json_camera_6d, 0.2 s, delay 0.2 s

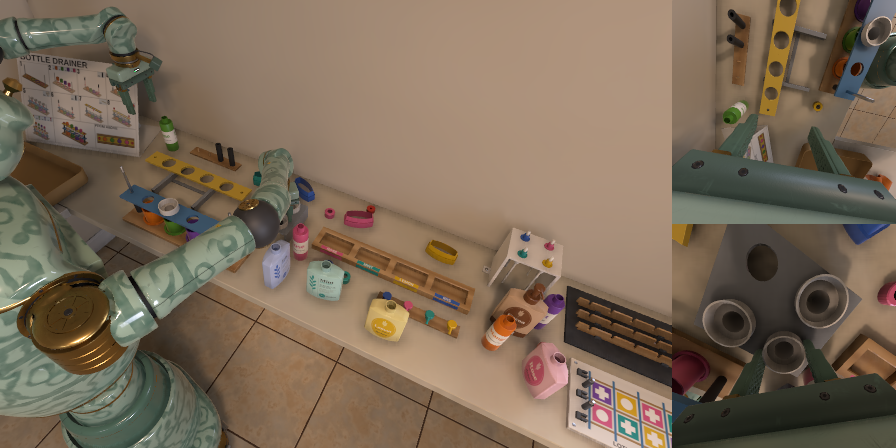R -170 -14 1123, -8 66 74, 94 -20 28, 53. L -562 -349 1092, -8 66 74, -43 65 -63, 70. Base. Camera 902, 8 -67 -74
{"right": {"position": [-0.170, -0.014, 1.123], "rotation": [-0.336, -0.720, 0.608, 0.939, -0.202, 0.279], "gripper": 0.053}, "left": {"position": [-0.562, -0.349, 1.092], "rotation": [0.900, 0.366, -0.236, -0.429, 0.651, -0.626], "gripper": 0.070}, "base": [0.000, 0.000, 0.000]}

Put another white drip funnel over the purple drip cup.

{"right": {"position": [-0.168, -0.038, 1.095], "rotation": [-0.336, -0.720, 0.608, 0.939, -0.202, 0.279], "gripper": 0.045}, "left": {"position": [-0.562, -0.349, 1.092], "rotation": [0.900, 0.366, -0.237, -0.430, 0.651, -0.626], "gripper": 0.070}, "base": [0.000, 0.000, 0.000]}
